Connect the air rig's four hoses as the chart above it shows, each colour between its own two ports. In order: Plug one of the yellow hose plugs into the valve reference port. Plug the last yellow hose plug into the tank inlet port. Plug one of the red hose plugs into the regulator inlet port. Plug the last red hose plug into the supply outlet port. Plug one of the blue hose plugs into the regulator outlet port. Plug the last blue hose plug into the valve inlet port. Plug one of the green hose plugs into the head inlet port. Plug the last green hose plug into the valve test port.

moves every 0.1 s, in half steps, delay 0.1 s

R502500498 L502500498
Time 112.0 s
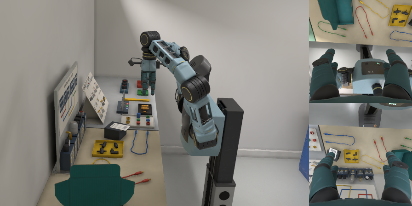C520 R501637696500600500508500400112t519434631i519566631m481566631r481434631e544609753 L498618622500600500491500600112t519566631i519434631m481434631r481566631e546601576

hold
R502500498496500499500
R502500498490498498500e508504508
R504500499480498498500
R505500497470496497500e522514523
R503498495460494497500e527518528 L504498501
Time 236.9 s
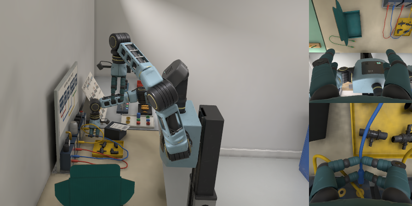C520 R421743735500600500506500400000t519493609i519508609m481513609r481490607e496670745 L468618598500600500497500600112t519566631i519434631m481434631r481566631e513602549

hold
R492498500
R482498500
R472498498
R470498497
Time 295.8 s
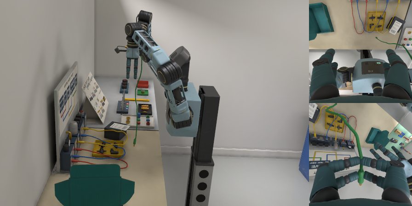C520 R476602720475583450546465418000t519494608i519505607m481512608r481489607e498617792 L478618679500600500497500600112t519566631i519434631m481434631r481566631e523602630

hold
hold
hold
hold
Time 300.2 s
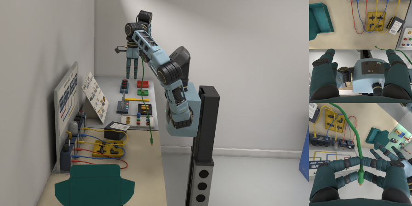C520 R476602720475583450546465418000t519494608i519505607m481512608r481489607e498617792 L478618679500600500497500600112t519566631i519434631m481434631r481566631e523602630

hold
hold
hold
hold
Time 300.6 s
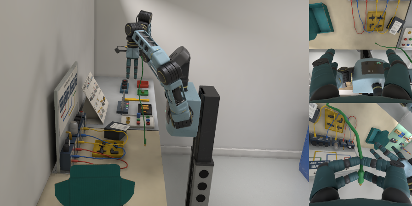C520 R476602720475583450546465418000t519494608i519505607m481512608r481489607e498617792 L478618679500600500497500600112t519566631i519434631m481434631r481566631e523602630

hold
hold
hold
hold
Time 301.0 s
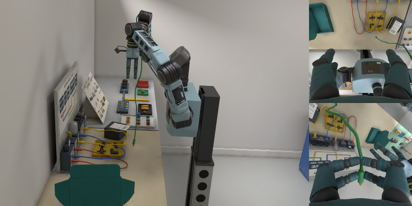C520 R476602720475583450546465418000t519494607i519505607m481512608r481489607e498617792 L478618679500600500497500600112t519566631i519434631m481434631r481566631e523602630

hold
hold
hold
hold
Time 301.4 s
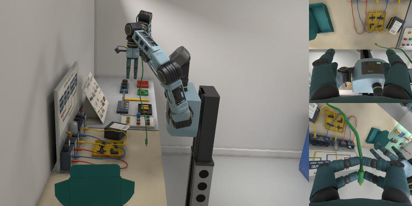C520 R476602720475583450546465418000t519494607i519505607m481512608r481489607e498617792 L478618679500600500497500600112t519566631i519434631m481434631r481566631e523602630

hold
hold
hold
hold
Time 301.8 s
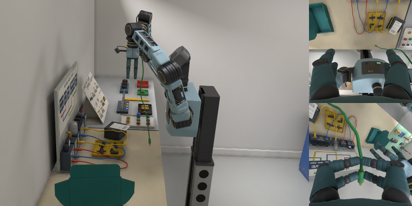C520 R476602720475583450546465418000t519494607i519505607m481512608r481489607e498617792 L478618679500600500497500600112t519566631i519434631m481434631r481566631e523602630

hold
hold
hold
hold
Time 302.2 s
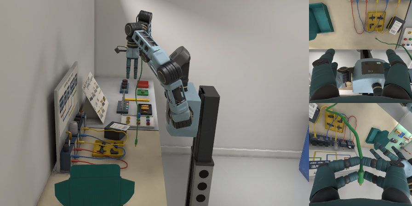C520 R476602720475583450546465418000t519494607i519505607m481512608r481489607e498617792 L478618679500600500497500600112t519566631i519434631m481434631r481566631e523602630

hold
hold
hold
hold
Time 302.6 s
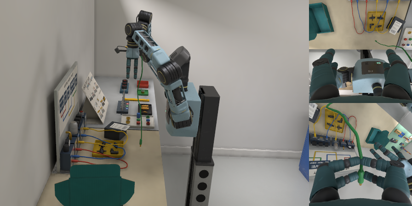C520 R476602720475583450546465418000t519494607i519505607m481512608r481489607e498617792 L478618679500600500497500600112t519566631i519434631m481434631r481566631e523602630

hold
hold
hold
hold
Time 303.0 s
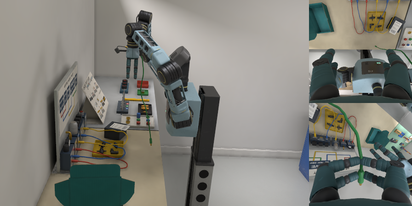C520 R476602720475583450546465418000t519494607i519505607m481512608r481489607e498617792 L478618679500600500497500600112t519566631i519434631m481434631r481566631e523602630

hold
hold
hold
hold
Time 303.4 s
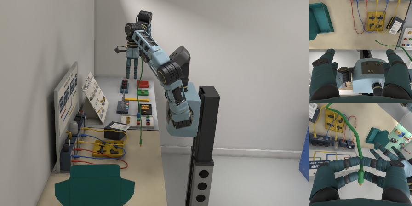C520 R476602720475583450546465418000t519494607i519505607m481512608r481489607e498617792 L478618679500600500497500600112t519566631i519434631m481434631r481566631e523602630

hold
hold
hold
hold
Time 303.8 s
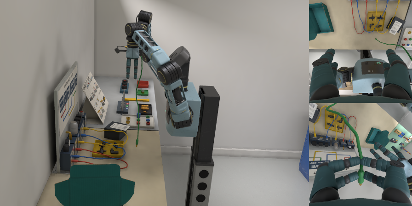C520 R476602720475583450546465418000t519494607i519505607m481512608r481489607e498617792 L478618679500600500497500600112t519566631i519434631m481434631r481566631e523602630

hold
hold
hold
hold
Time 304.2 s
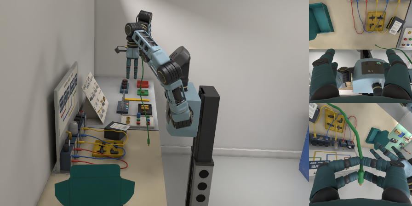C520 R476602720475583450546465418000t519494607i519505607m481512608r481489607e498617792 L478618679500600500497500600112t519566631i519434631m481434631r481566631e523602630

hold
hold
hold
hold
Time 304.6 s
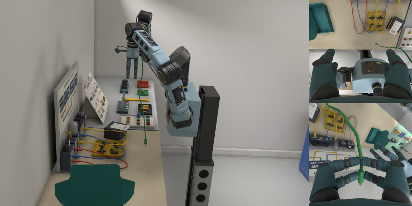C520 R476602720475583450546465418000t519494607i519505607m481512608r481489607e498617792 L478618679500600500497500600112t519566631i519434631m481434631r481566631e523602630

hold
hold
hold
hold
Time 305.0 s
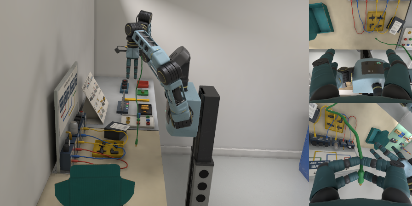C520 R476602720475583450546465418000t519494607i519505607m481512608r481489607e498617792 L478618679500600500497500600112t519566631i519434631m481434631r481566631e523602630

hold
hold
hold
hold
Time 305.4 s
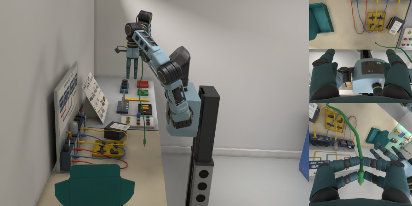C520 R476602720475583450546465418000t519494607i519505607m481512608r481489607e498617792 L478618679500600500497500600112t519566631i519434631m481434631r481566631e523602630

hold
hold
hold
hold
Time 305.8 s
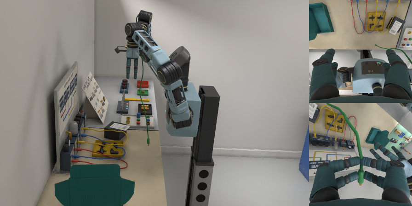C520 R476602720475583450546465418000t519494607i519505607m481512608r481489607e498617792 L478618679500600500497500600112t519566631i519434631m481434631r481566631e523602630

hold
hold
hold
hold
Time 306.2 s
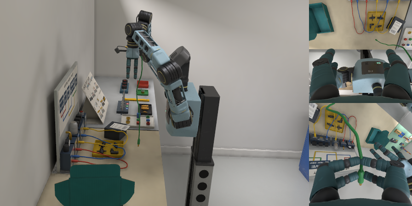C520 R476602720475583450546465418000t519494607i519505607m481512608r481489607e498617792 L478618679500600500497500600112t519566631i519434631m481434631r481566631e523602630

hold
hold
hold
hold
